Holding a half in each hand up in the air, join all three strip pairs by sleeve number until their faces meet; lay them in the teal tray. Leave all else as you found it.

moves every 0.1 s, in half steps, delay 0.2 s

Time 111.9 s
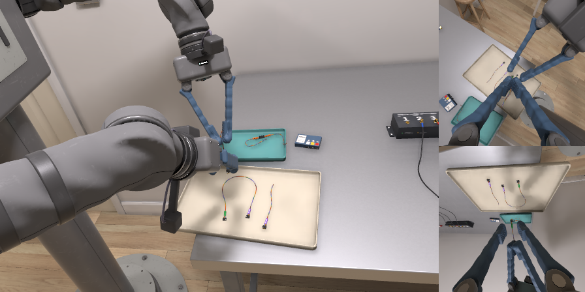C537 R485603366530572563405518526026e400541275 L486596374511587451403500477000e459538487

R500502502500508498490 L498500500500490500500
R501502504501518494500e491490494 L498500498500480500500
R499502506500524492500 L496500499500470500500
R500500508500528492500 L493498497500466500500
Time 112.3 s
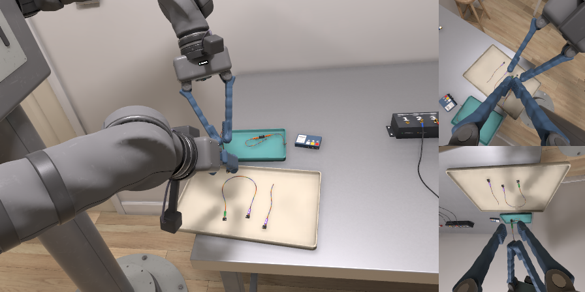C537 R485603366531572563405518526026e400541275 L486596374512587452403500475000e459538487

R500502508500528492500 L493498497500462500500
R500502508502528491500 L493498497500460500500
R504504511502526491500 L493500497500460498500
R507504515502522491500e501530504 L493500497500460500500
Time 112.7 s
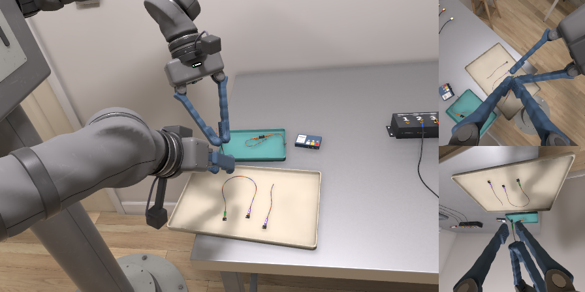C537 R485604368543570557411522540016e398539274 L485596374520587455409499458000e459537486

R512506520501514494500e508534509 L494502499502464500500
R514504518e510532510 L496500499502468500500
R511504512500504498500 L496500499502478500500
hold
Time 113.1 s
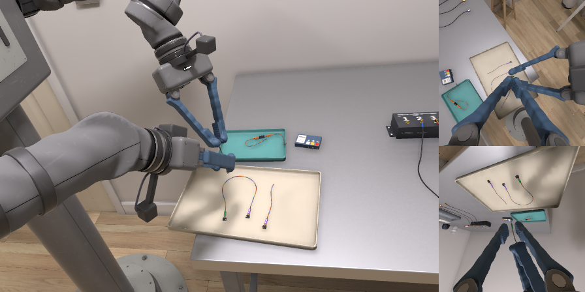C537 R486604370553567551418525551016e398543274 L484596373530587460421500438000e460536482

L500500500500496500500
R500500502500500500484 L500500500
hold
hold
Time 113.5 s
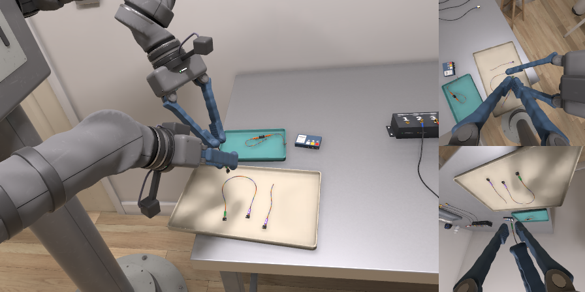C537 R488605371555567550419526553016e399545275 L484596373534587464428500431000e460535480

hold
hold
hold
hold
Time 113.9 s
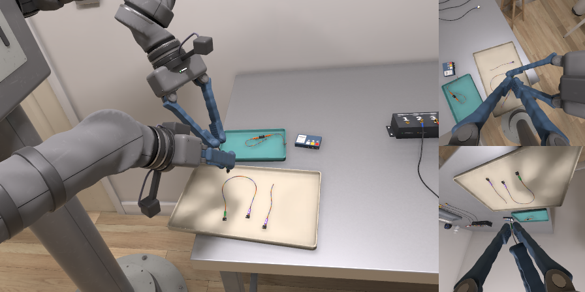C537 R488605371554567550419526553002e400545276 L484596373534587464428500431000e460535480

hold
L500500500500500500513
hold
hold
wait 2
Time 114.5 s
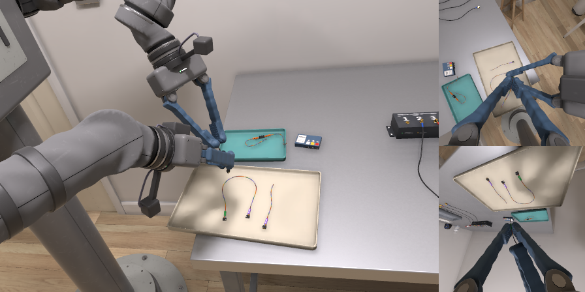C537 R488605372554567551419526553002e400545276 L484596373534587464427500431007e460535480

hold
hold
hold
hold
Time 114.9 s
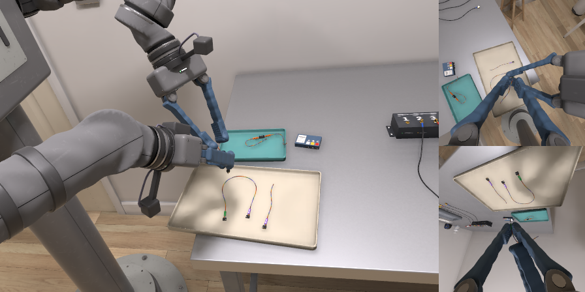C537 R488605372554567551419526553002e400545276 L484596373534587464427500431013e460535480

hold
R485500485498496498500 L495488507
R472504471495492495500e459510480 L490478512502504500500
R469508467487484488500e453518477 L488484511506510501500
R476514472482478481500e460522483 L491504506511518504500
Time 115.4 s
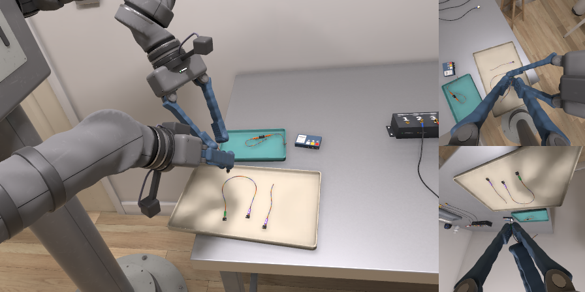C537 R487605371554567551419526552002e399545275 L484596373534587464427500431013e460534480

R484516479477472476500e471512487 L496526501515524505500
R488516480475470474500 L497536496516528507500
R488516480475470474500 L497538495516528507500
R488516482475470476500 L499540494516528507500
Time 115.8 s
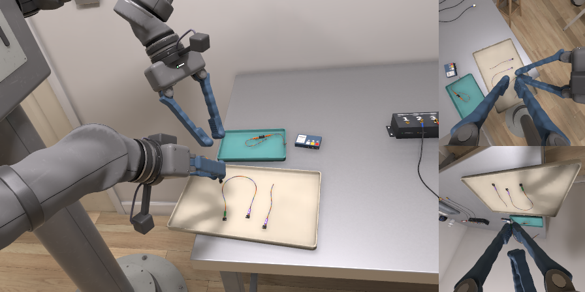C537 R483607366555567551417538540002e392548272 L482595375530589466422502437013e460532480

R488518482475468476500 L499540494517528505500
R488518482475468476500 L499542494517528505500
R488518482475468476500 L499542494517528505500
R489516484475470474500 L501540494517528505500
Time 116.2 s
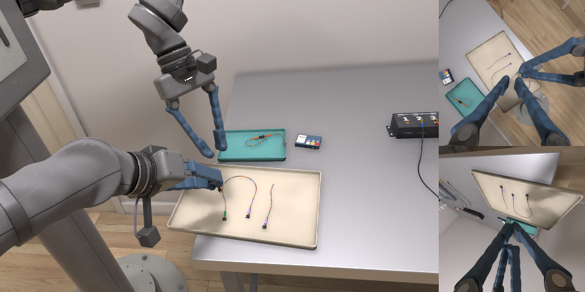C537 R481609363555566551418555518002e389547270 L482602374521593470413504452013e460533476

R488516482475470474500 L501540494517528505500
R488516482475470474500 L499540494517528505500
R486518482475470476500e489486494 L499540494515528505500
R489518484475470476500 L499540494515528505500
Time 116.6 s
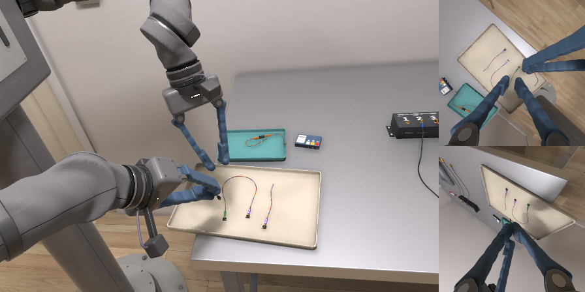C537 R479612360556565551426567495002e387546269 L482609373514596477406506467013e460534469

R488518482475470476500 L501540494515528505500
R488516482475468476500 L501540494517528505500
R486518482475468476500 L499542494517528505500
R489520486475468476500 L501544494517526505500
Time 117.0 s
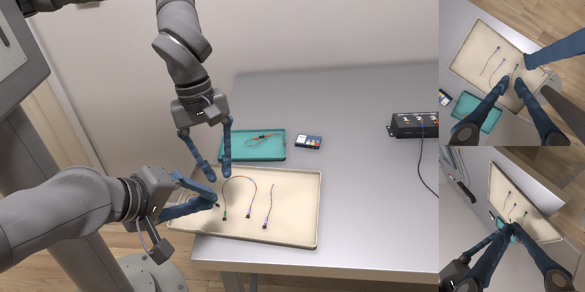C537 R477615357556565552439574473002e385544268 L482616372508598484401505484013e459535462

R490528492475470476500 L498550492517526505500
R492538502475470476500 L500556488515524505500
R495550515480474480500 L497556486513522504500
R499556525484480483500e523534514 L498550488511518502500
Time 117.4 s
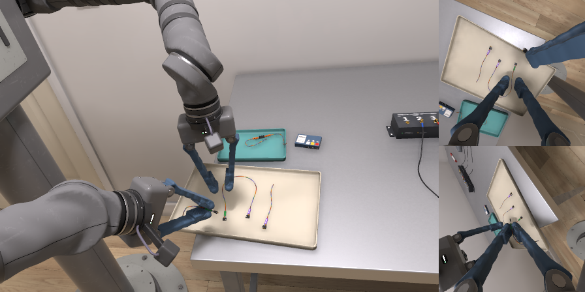C537 R475619355555565552457576452002e383543268 L482623371503600493400503500013e458537453

R502542522490488490500 L498532492
hold
hold
L500500500500500500500
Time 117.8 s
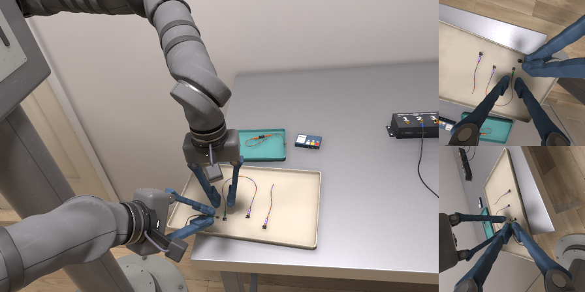C537 R475627358555564553472574439002e387547269 L481632369500600500401500511013e455542444

hold
hold
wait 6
R517504503 L500504500
R532508508 L502508500
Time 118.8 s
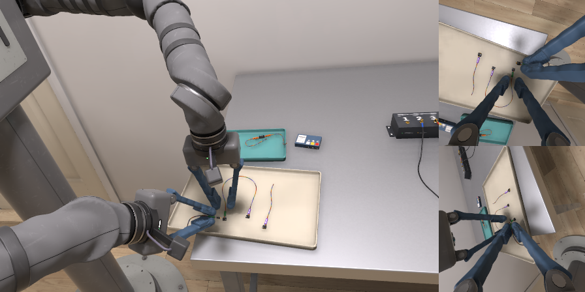C537 R475628358555565553472574438002e387548270 L481632369500600500401500511013e455542444

R549512513 L502512500
R552514514 L502512498500502500500
R539518513 L500510498
R525522511 L500510500
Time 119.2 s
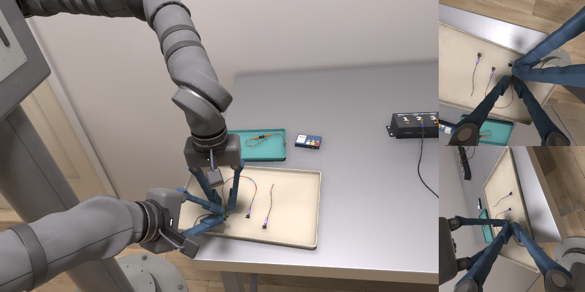C537 R480629359555565553472574438002e391548272 L482633369500600500401500511013e454543443

R510520508 L500508500
R503516504
R500510500
R500508498 L500502498
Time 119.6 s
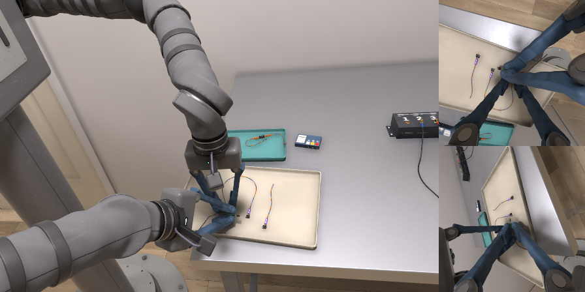C537 R484632361555565553472574438002e396551275 L482635368500600500401500512013e454544443

hold
hold
R500504500
hold
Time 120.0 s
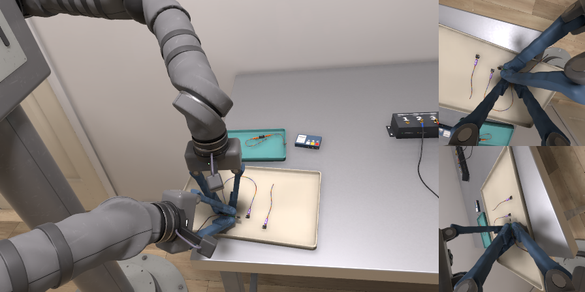C537 R484633361555564553473574439002e396552275 L482635368500600500401500512013e454544443

hold
R500504498 L500500498
hold
R499504496 L499502496
R499504494 L500506498
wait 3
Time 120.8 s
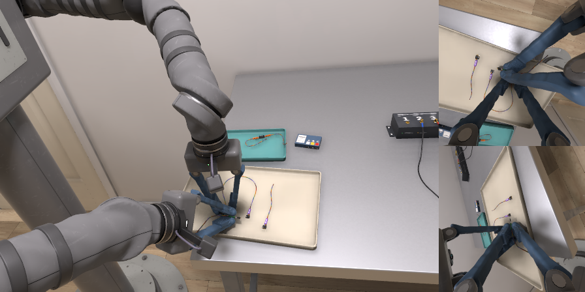C537 R484633361555564553473574439001e396552275 L481635368500600500401500512013e454544442

hold
L502502500500500500494
L502502500500500500494
L502502500500500500494
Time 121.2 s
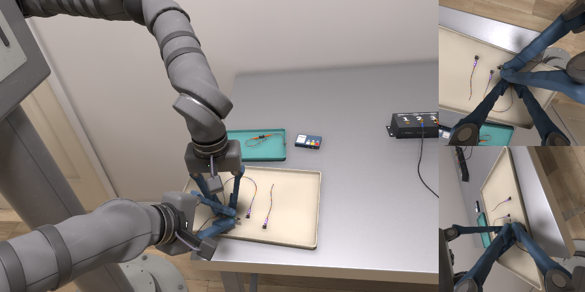C537 R484633361555564553472574439002e396551275 L481636368500600500401500512013e454545442

L500500500500500500494
hold
hold
R500498498
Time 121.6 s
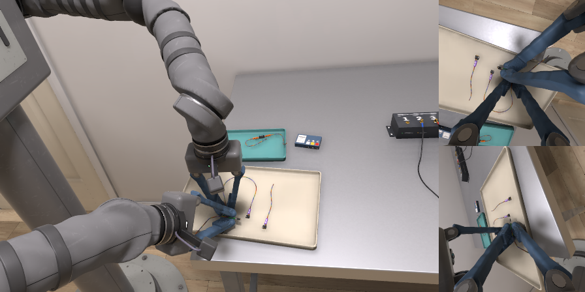C537 R484633360555564553472574439002e396551275 L482636368500600500401500512003e454545442

R499492494
R498488492e499482496
R499490494e499484496
Re500490498
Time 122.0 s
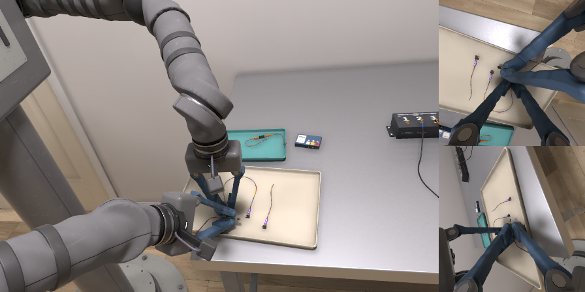C537 R484633360555565553472574438002e396551274 L482636368500600500401500512003e454545442

hold
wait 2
Re487518498
Re479532496
Re473542497
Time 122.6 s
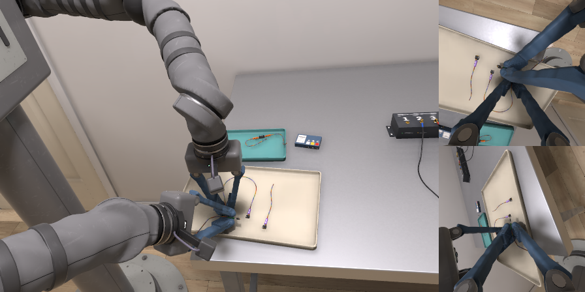C537 R484632359555565553472574438002e395550274 L482636368500600500401500512003e454545442

Re473544497
Re471544500
Re472546502
Re472548503
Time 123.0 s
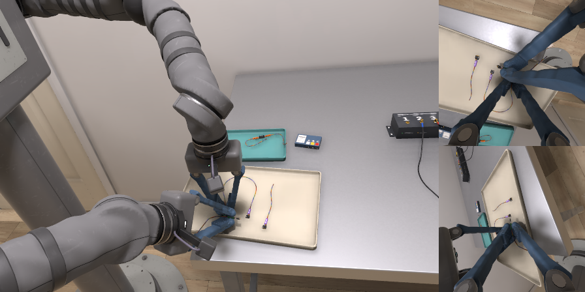C537 R484632359555565553472574438002e392555274 L482636368500600500401500512003e454545442

R500498500e470548504
R498484492502496500500e475522499 L501486504498502500500
R497468484504492499500 L504470509494504499500
R493460487507480503500 L512460518485510499500
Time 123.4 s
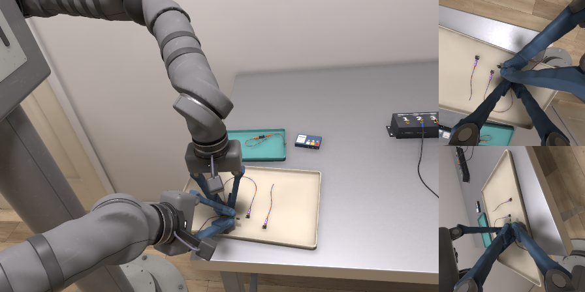C537 R484632359555565553472574438002e387564274 L482636368500600500401500512003e454544442

R492458502511470506500 L517464523477518498500
R491462516514460509500 L522470526469522500500
R491462524518456509500 L522472526467524498500
R489462529518454509500 L522472528465524499500
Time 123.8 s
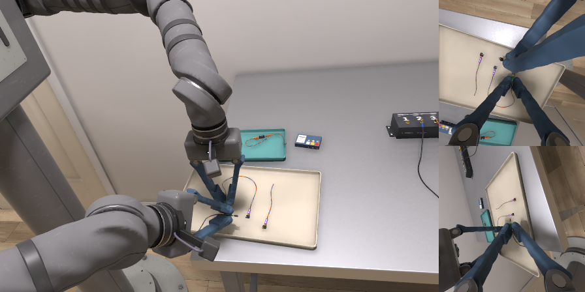C537 R483626357549564559477575438002e386560272 L483631370501600494402502517003e457542450

R489462527520454506500 L520472529465526499500
R489462527518454507500 L522472528465526499500
R491464524518456507500 L520472529465526499500
R491464524518456509500 L522472528467524498500
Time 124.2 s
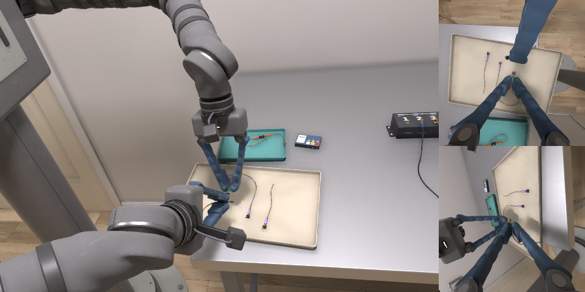C537 R481620361529560575488580441002e391561275 L487626374500597475405508530003e459543468

R489464525518456509500 L522472528467524498500
R491468524518454509500 L520474527465524499500
R492472524516454509500 L514474522465524497500
R501482524516456509500 L506476509467524496500
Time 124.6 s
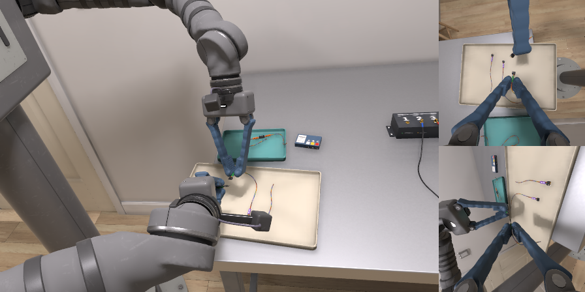C537 R480614365506552585498585448002e400563280 L490621379496590457410516542003e459547482

R507492525516458507500 L495480493469522496500
R508500521511470506500 L491486485477516498500
hold
L497498495494504499500
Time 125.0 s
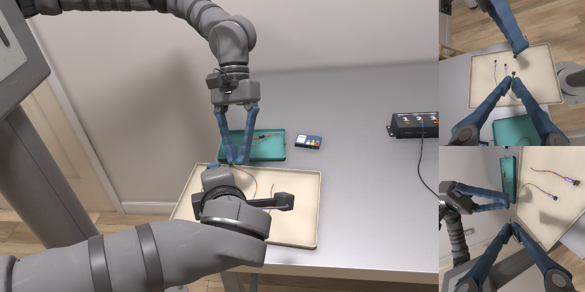C537 R479611369481543588506590457002e413563291 L491617381490580441417526550003e456553491

R500500500500498500500 L498500498
hold
hold
hold
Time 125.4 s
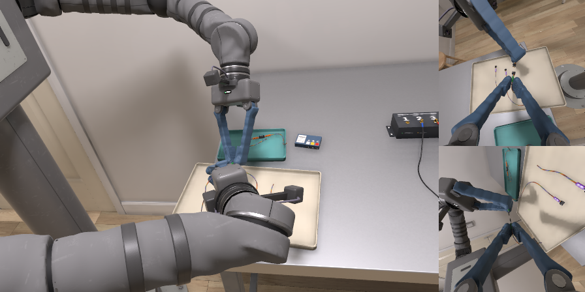C537 R480611371474541588508591460002e418563296 L490616380488577437419530551003e455555492

hold
hold
hold
hold
hold
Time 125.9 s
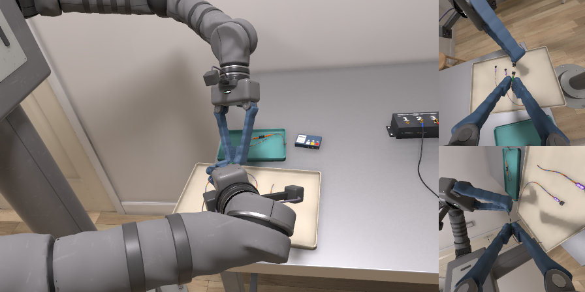C537 R480611371474541588508591460002e418563296 L490616380488577437419530551003e455555492

hold
R500500502 L500500498
R500498502500498502500 L499500496502502500500
R501498504 L499500494
R501500504
R501502504
L500500498
hold
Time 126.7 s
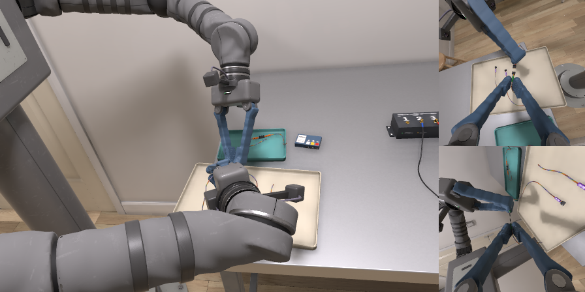C537 R480611371473540587508591460002e419563297 L490616379488577438420529552003e456555491

hold
hold
hold
R502500500 L498498500
R502500502500498500500 L498498500500502500500
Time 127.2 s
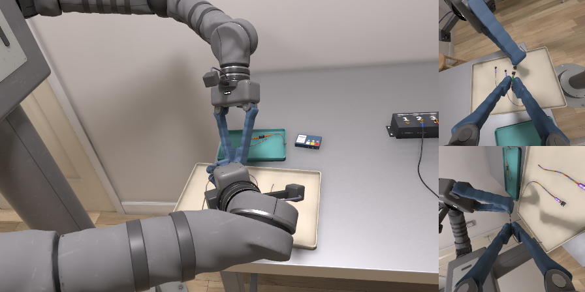C537 R480611372473540587508591460002e419563297 L490616379488577438420529552003e456555491

hold
L500500498
R502502500 L498500498
hold
hold
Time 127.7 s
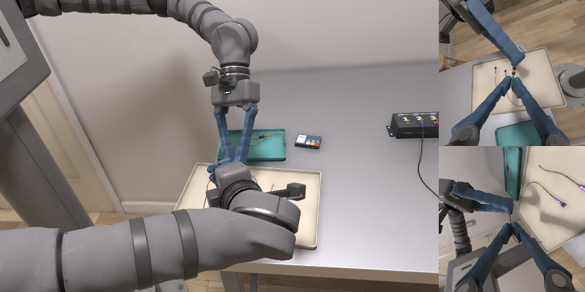C537 R480611372472540587508591460002e420563298 L490616379487577438420529553003e456555491

R500500502
L498498498
R502500502
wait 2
L498500498498500500500
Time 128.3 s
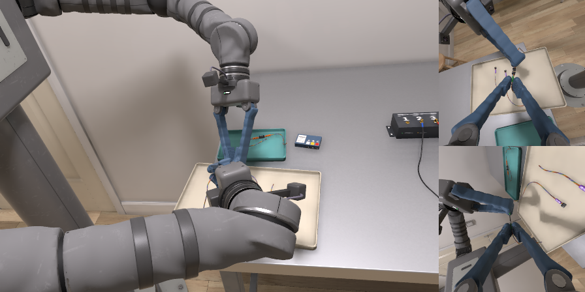C537 R481611372472540587508591460002e420563299 L490616379488577438420529553003e456555491

hold
hold
hold
hold
R503502504 L497498496
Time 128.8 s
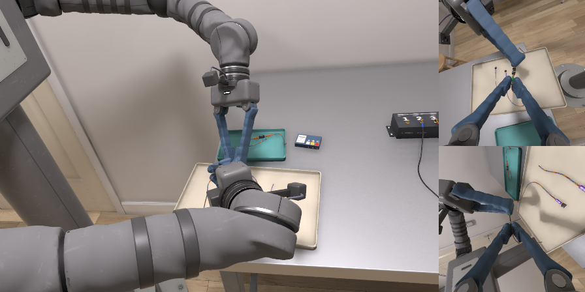C537 R481611372472540587508591460002e420563299 L490616379488577437420530552003e456555491

R505502505 L495498495498502500500
R505502507500498498500
R505502507 L492496491
R506502509
L489496488
R506502509
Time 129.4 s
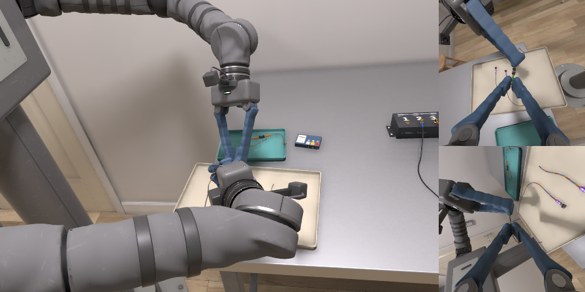C537 R481611372471540587508591460002e421563299 L490616379488577437420530552003e456555491

R505502507
R503502505 L490496492
R501500504 L493496493
hold
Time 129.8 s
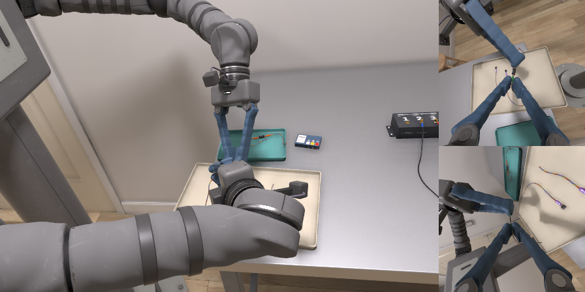C537 R481612372471541587509591460002e421563300 L490616379488577437420530552003e456555491

hold
hold
R503500504500502500500 L495498497498500500500
R502500502 L498500500498498500500
R500500500 L500500502
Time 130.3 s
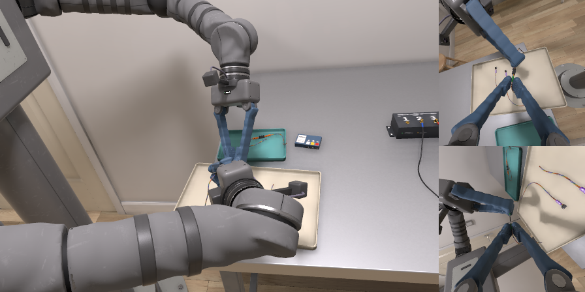C537 R481611372471541587509591460002e421563299 L490616379488577437420530553003e456555491

R500500498500502498500 L500500502500498500500
R500500498
hold
hold
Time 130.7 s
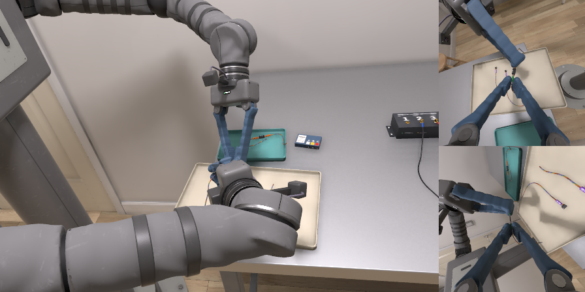C537 R481611372472541587509591460002e420563299 L490616379488576437420530552003e455555492

R500500498500500500510
hold
hold
hold
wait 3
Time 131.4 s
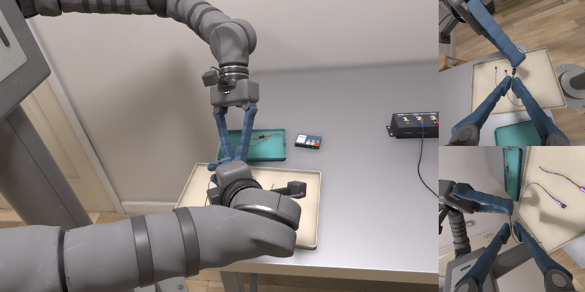C537 R481611372472541587509591460016e420563299 L490616379488577437420530551003e455555492

hold
R508490478
R516480456498502498500 L502498502500502500500
R524480438492506491500 L508486511505508495500
R530490437486510482500 L517470523510514490500
R531504449481514475500 L526454538517522484500
